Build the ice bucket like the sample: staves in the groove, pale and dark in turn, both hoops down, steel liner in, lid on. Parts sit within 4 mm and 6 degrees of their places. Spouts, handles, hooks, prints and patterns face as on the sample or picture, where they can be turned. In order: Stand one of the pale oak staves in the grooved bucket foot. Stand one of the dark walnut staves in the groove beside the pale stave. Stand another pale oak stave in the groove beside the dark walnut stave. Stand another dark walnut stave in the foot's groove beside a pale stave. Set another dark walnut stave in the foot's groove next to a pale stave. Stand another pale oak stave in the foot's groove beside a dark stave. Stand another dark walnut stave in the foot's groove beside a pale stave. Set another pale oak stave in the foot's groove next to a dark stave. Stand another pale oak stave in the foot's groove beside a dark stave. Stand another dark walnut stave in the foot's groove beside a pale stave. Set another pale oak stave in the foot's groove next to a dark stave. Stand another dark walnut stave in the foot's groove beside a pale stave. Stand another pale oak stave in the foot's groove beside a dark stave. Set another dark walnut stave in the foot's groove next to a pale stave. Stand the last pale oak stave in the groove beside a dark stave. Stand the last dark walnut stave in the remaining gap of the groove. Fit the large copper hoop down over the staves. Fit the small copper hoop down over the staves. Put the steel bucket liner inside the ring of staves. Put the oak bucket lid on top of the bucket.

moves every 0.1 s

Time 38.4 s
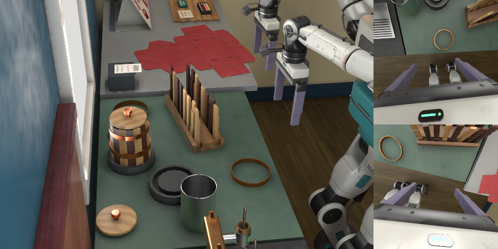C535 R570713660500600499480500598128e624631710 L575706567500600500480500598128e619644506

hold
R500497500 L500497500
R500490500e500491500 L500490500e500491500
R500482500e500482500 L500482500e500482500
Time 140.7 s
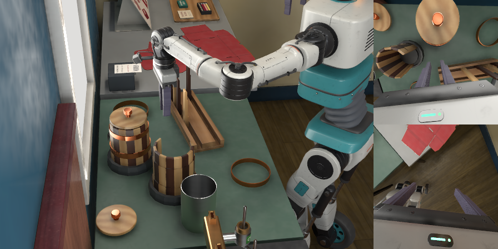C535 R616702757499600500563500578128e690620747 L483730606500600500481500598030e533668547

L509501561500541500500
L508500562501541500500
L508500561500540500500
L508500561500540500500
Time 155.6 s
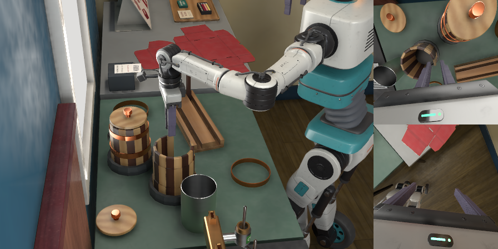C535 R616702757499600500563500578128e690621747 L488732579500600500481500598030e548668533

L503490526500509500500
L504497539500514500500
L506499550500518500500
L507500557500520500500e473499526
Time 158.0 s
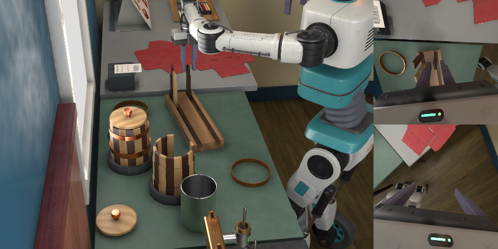C535 R616702757499600500563500578128e690620747 L503742695500600500596500530030e520672622

hold
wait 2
L500500500500500500470
hold
hold
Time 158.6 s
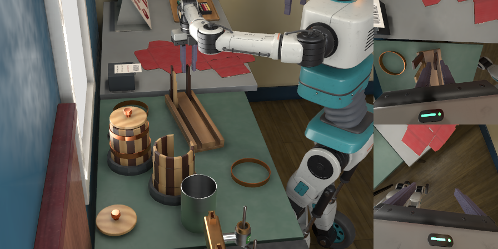C535 R616702757499600500563500578128e690620747 L503742695500600500596500530030e520672622

hold
hold
hold
L500499500
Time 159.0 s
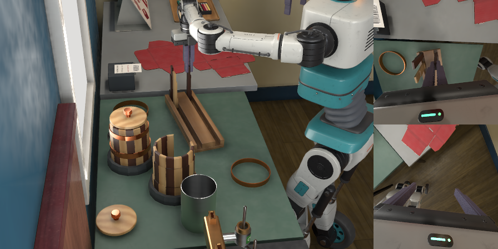C535 R616702757499600500563500578128e690620747 L503742695500600500596500530007e520672622

L500493500
L500486500
L500478499e499486498
L500473495500499500500
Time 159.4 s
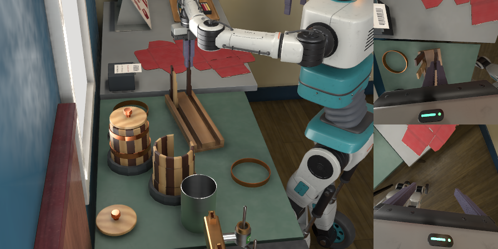C535 R616702757499600500563500578128e690620747 L503735695500600500596500530007e520669621

L500480478500494500500
L499490458500489499500
L497496446500486499500
L497499440500484499500
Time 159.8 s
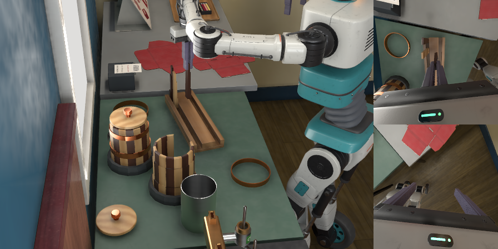C535 R616702757499600500563500578128e690620747 L502730676499600501589500546007e516667605

L499500439499484499500e500498441
L499500438499484499500
L498499438499483499500
L498500438499483499500
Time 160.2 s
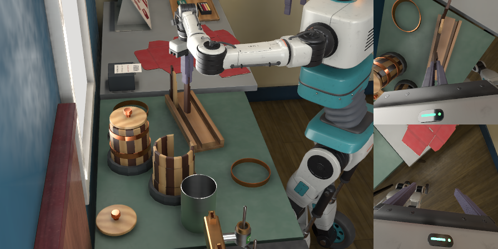C535 R616702757499600500563501578128e690620747 L501730652500600501577500564007e518667578

L498500438499484500500
L498499439500484500500
L498499439500484499500
L498500439499484499500
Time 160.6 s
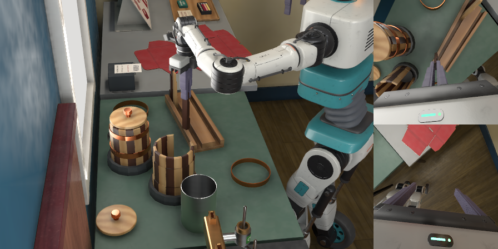C535 R616702757499600500563501578128e690620747 L500730621500600501556499583007e528668554

L497500439499484500500
L496500440499484500500
L495501440499484500500
L494503441499484500500
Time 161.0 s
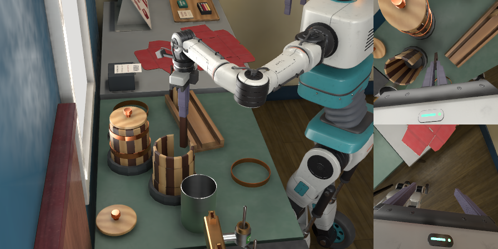C535 R616702757499600500563501578128e690620747 L498730595500600500534500594007e543668537

L493504448500486500500
Re500500500 L493503457500489500500e521503486
L495502470499492500500
L497502482499495500500
